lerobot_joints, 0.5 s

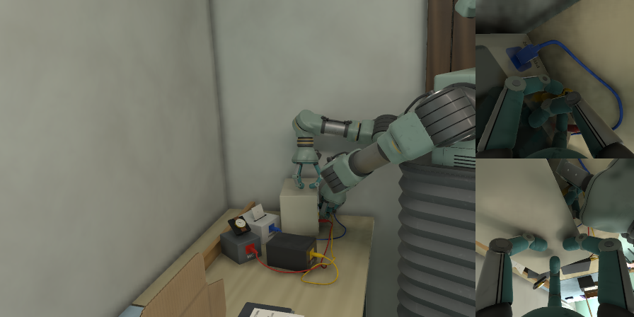R joints 66 1 -43 46 98 -125 -79, 610 -31 153, -10 21 -97, -90 39 18, 28, tips 0 -21 132, 19 11 133, -19 11 133. L joints 58 -8 -82 59 59 -92 133, 581 -96 29, 42 4 -91, -73 -57 -37, 19, tips 0 -26 97, 10 9 125, -9 10 124. Torso joints 430. Base. Camera -282 1076 625, 73 -65 -24, -68 -73 -8
{"right_j1.pos": 66.5, "right_j2.pos": 0.6, "right_j3.pos": -43.3, "right_j4.pos": 46.1, "right_j5.pos": 98.0, "right_j6.pos": -125.4, "right_j7.pos": -79.0, "right_grip.pos": 20, "right_thumb_x.pos": 0.0, "right_thumb_y.pos": -21.4, "right_thumb_z.pos": 131.8, "right_index_x.pos": 19.3, "right_index_y.pos": 11.1, "right_index_z.pos": 132.6, "right_middle_x.pos": -19.0, "right_middle_y.pos": 11.2, "right_middle_z.pos": 132.6, "left_j1.pos": 57.9, "left_j2.pos": -8.0, "left_j3.pos": -81.5, "left_j4.pos": 58.7, "left_j5.pos": 59.0, "left_j6.pos": -91.6, "left_j7.pos": 132.9, "left_grip.pos": 14, "left_thumb_x.pos": 0.0, "left_thumb_y.pos": -26.4, "left_thumb_z.pos": 96.9, "left_index_x.pos": 9.5, "left_index_y.pos": 9.2, "left_index_z.pos": 125.2, "left_middle_x.pos": -8.8, "left_middle_y.pos": 10.1, "left_middle_z.pos": 124.0, "t1.pos": 430.5, "forward.pos": 0.0, "left.pos": 0.0, "turn_left.pos": 0.0}

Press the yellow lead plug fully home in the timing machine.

{"right_j1.pos": 65.4, "right_j2.pos": 0.7, "right_j3.pos": -43.2, "right_j4.pos": 44.4, "right_j5.pos": 97.7, "right_j6.pos": -124.9, "right_j7.pos": -79.8, "right_grip.pos": 23, "right_thumb_x.pos": 0.0, "right_thumb_y.pos": -28.1, "right_thumb_z.pos": 139.6, "right_index_x.pos": 19.7, "right_index_y.pos": 10.8, "right_index_z.pos": 132.2, "right_middle_x.pos": -19.2, "right_middle_y.pos": 11.4, "right_middle_z.pos": 132.8, "left_j1.pos": 58.4, "left_j2.pos": -7.4, "left_j3.pos": -81.0, "left_j4.pos": 57.0, "left_j5.pos": 59.1, "left_j6.pos": -90.5, "left_j7.pos": 130.9, "left_grip.pos": 3, "left_thumb_x.pos": 0.0, "left_thumb_y.pos": -25.4, "left_thumb_z.pos": 96.8, "left_index_x.pos": 7.8, "left_index_y.pos": 4.9, "left_index_z.pos": 127.0, "left_middle_x.pos": -6.5, "left_middle_y.pos": 5.7, "left_middle_z.pos": 125.8, "t1.pos": 430.0, "forward.pos": -0.2, "left.pos": -0.1, "turn_left.pos": 0.0}
